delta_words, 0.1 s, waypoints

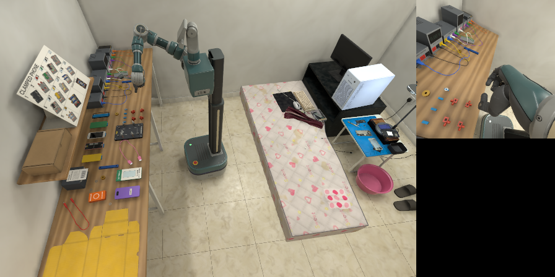R -528 1085 1264, -27 96 -1, -6 -1 100, 10, tips 17 29 106, 17 65 108, 6 44 74, -9 40 65, -22 39 59. Base. Camera 1305, -1 80 60, 100 1 0

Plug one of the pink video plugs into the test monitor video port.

R away 1 tipaway 0 open 1t500500500i500500500m500500499r500500500l500500500 B499520500
